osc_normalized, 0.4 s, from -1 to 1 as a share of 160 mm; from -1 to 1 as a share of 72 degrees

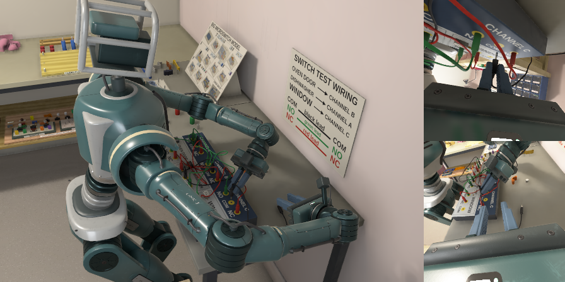R 404 -328 991, -16 92 -37, 98 17 0, 27. L 326 -157 911, -71 -40 -58, 49 -87 -1, 11. Base. Camera -98 -1016 1750, 31 76 -57, 93 -35 3

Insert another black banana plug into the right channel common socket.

[0.000, 0.000, 0.000, 0.000, 0.000, 0.000, 0.51, 0.008, -0.006, -0.051, 0.000, 0.000, 0.000, 1.00, 0.000, 0.000, 0.000]
